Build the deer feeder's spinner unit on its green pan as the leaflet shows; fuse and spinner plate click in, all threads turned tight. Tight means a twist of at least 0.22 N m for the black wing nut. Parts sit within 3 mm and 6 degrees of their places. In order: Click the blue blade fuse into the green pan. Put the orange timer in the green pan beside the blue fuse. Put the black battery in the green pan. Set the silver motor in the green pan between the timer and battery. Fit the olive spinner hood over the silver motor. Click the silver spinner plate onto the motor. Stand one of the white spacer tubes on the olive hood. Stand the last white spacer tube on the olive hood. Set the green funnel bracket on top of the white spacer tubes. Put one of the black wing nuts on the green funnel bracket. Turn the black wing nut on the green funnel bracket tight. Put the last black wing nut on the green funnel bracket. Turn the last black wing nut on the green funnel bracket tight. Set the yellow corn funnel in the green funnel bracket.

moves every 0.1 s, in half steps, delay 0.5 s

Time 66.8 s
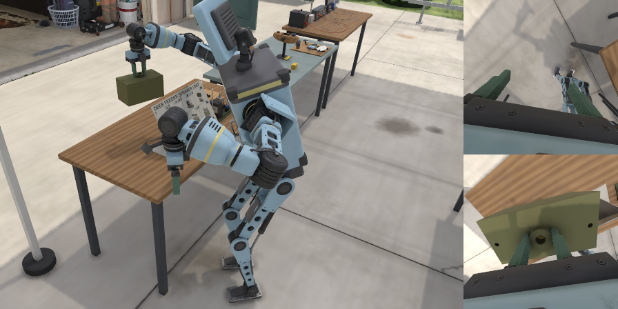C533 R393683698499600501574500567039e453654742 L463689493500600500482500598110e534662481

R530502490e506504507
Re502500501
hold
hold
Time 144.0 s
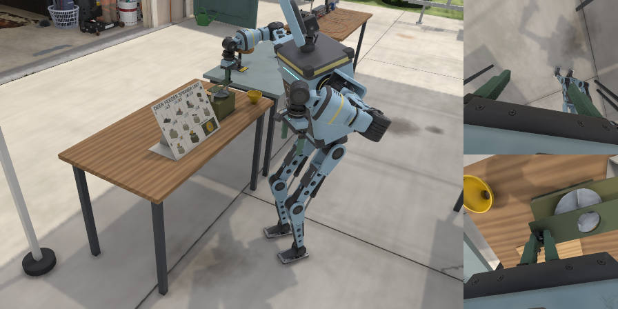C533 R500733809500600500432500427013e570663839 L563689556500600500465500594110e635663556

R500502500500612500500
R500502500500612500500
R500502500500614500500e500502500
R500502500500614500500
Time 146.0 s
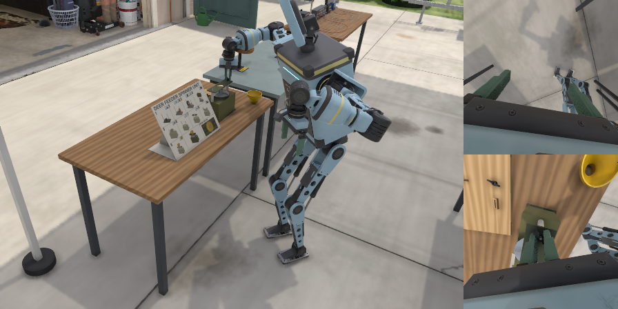C533 R500733809500600500599500488013e570663839 L563689556500600500465500594110e635663556

hold
R500502500500496500531
R500502500500484500500
R500500500500448500500e500504500
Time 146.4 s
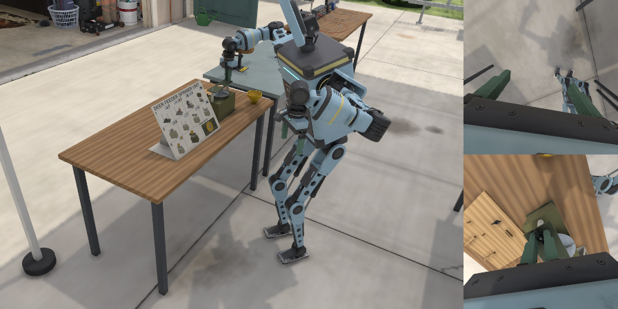C533 R500733809500600500568500426013e570662839 L563689556500600500465500594110e635663556

R500500500500410500500
R500500500500392500500
R500500500500390500500e500502500
R500500500500390500500
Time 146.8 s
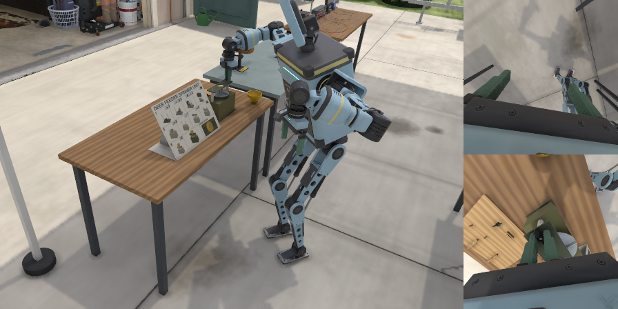C533 R500733809500600500567500426018e570662839 L563689556500600500465500594110e635663556

R500500500500388500500
R500500500500388500500e500502500
R500500500500388500500
R500500500500388500500
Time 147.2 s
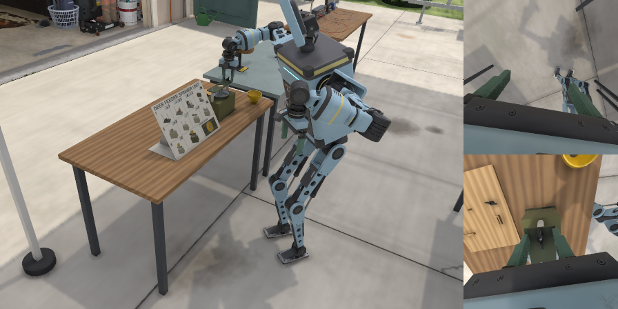C533 R500733809500600500599500483044e570662839 L563689556500600500465500594110e635663556

R500500500500388500500e500502500
R500500500500388500500
R500500500500388500500
R500500500500388500500e500502500
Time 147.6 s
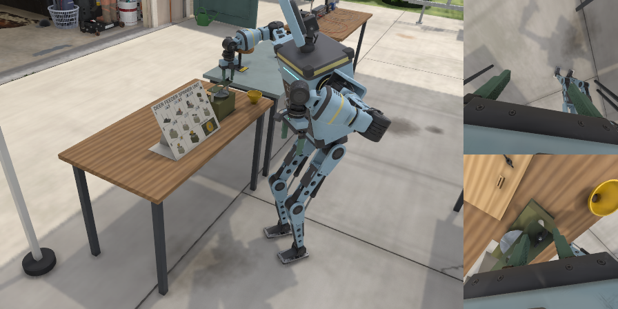C533 R500733809500600500580500561044e570663839 L563689556500600500465500594110e635663556

R500500500500390500500
R500500500500390500500
R500500500500388500500e500502500
R500500500498388499500
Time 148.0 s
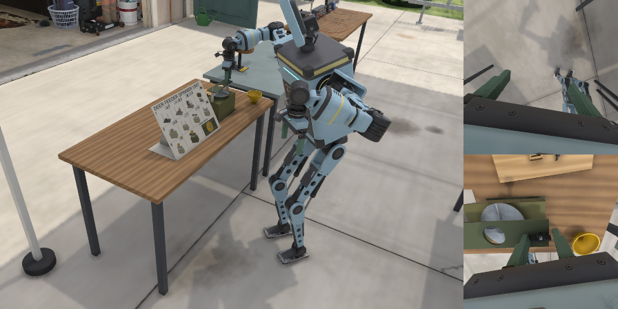C533 R500733809500600500509500600044e570662839 L563689556500600500465500594110e635663556

R500500500500388500500
R500500500500388500500e499504502
R500500500500390500500
R499500502500390500500
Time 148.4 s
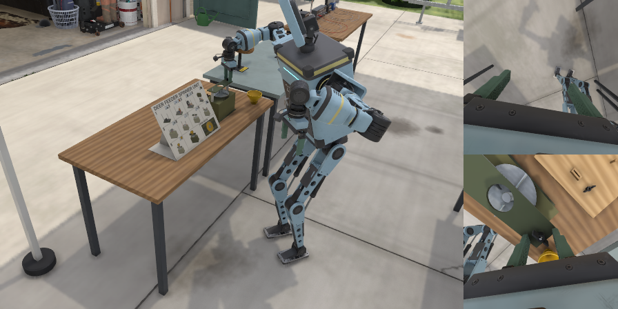C533 R500733809500600500433500575044e570663839 L563689556500600500465500594110e635663556

R502502501501388498500e498502499
R498498499500388500500
R500500500500388500500
R500500500500388500500e500502500
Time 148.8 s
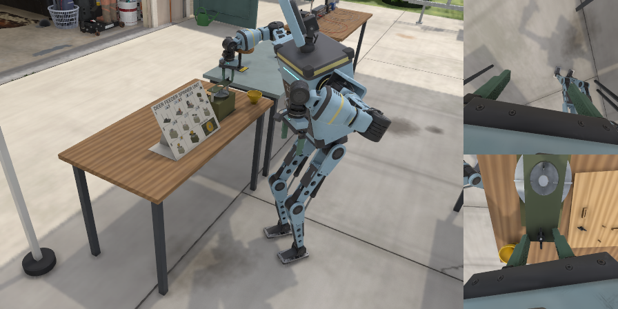C533 R500733809500600500400500501044e570663839 L563689556500600499465500594110e635662556

R500500500500390500500
R500500500500390500500
R500500500500396500460e500502500
R500500500500426500460
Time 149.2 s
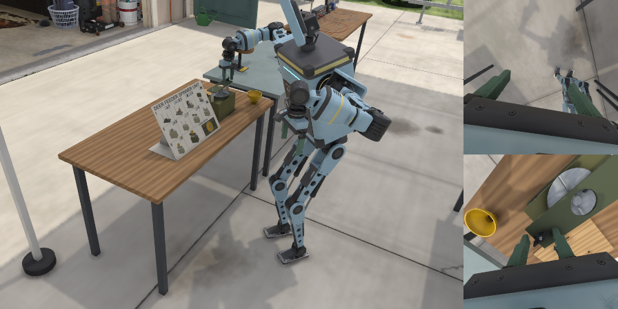C533 R500733809500600500431500427044e570663839 L563689556500600500465500594110e635662556

R500500500500464500462
R500500500500488500500
R500500500
hold
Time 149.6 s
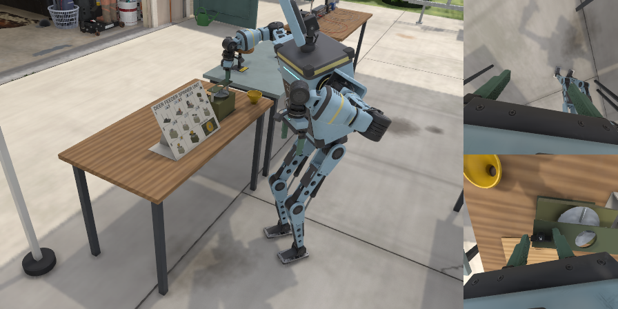C533 R500733809500600500505500400044e570663839 L563689556500600500465500594110e635663556

hold
hold
hold
R500500500500546500500
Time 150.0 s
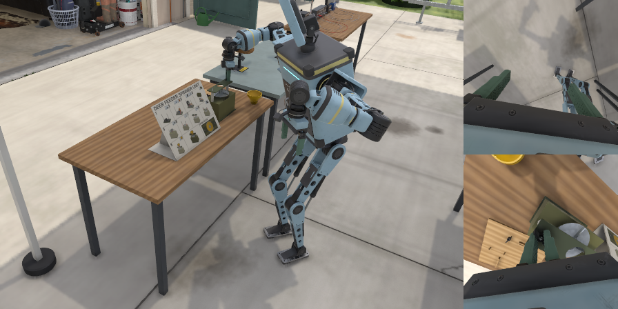C533 R500733809500600500531500405013e570663839 L563689556500600500465500594110e635663556

R500500500500592500500e500502500
R500500500500612500500
R500500500500612500500
R500500500500614500500e500502500
R500500500500614500500
R500500500500612500500
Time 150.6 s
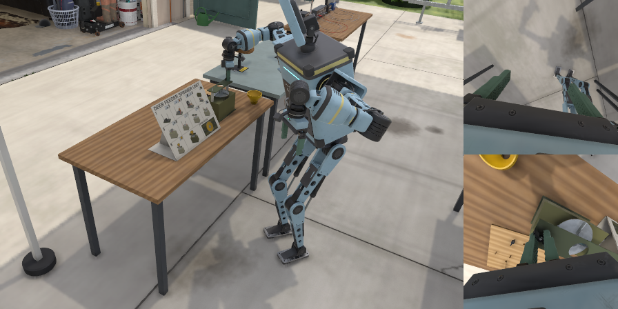C533 R500733809500600500508500400013e570663839 L563689556500600500465500594110e635663556

R500500500500614500500e498500499
R500500500500614500500
R500500500500612500500
R500500500500612500500e498502499
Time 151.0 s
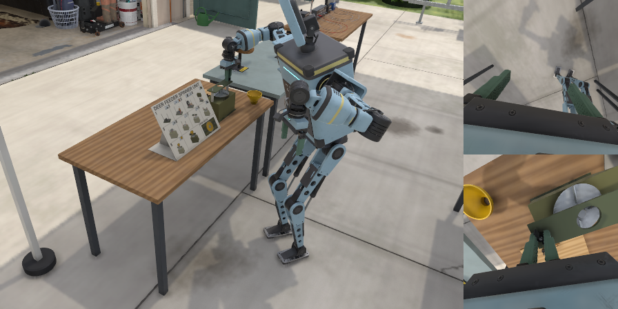C533 R500733809500600500432500427013e570663839 L563689556500600500465500594110e635663556

R500500500500614500500
R500500500500614500500
R500500500500614500500e500502500
R500500500500614500500
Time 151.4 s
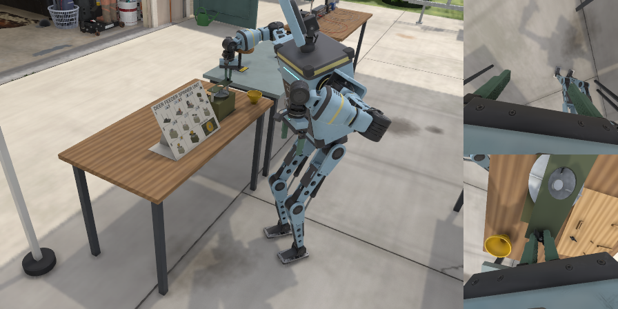C533 R500733809500600500400500502013e570663839 L563689556500600500465500594110e635663556

R500500500500612500500
R500500500500612500500e498500499
R500500500500614500500
R500500500500614500500e500504500
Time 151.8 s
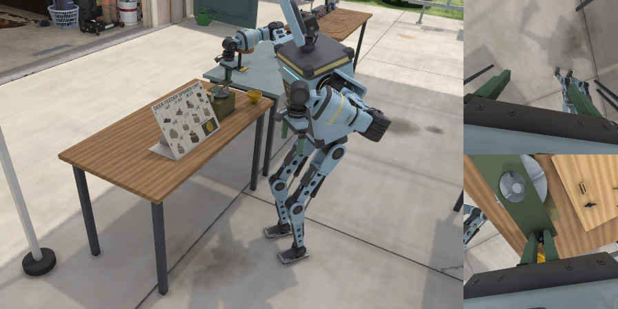C533 R500733809500600500443500582013e570663839 L563689556500600500465500594110e635663556

R500500500500614500500
R500500500500614500500
R500500500500612500500e499502502
R500500500500614500500
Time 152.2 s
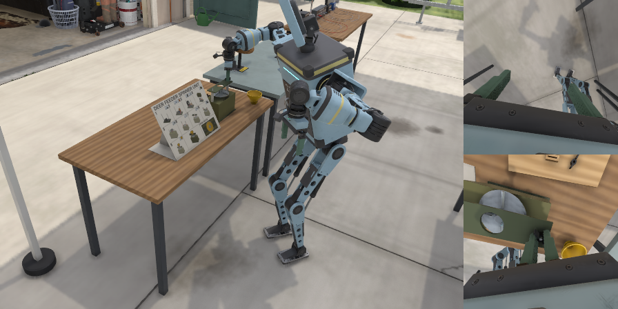C533 R500733809500600500522500598013e570663839 L563689556500600500465500594110e635663556

R500500500500612500500
R500500500500614500500e498502499
R500500500500614500500
R500500500500614500500
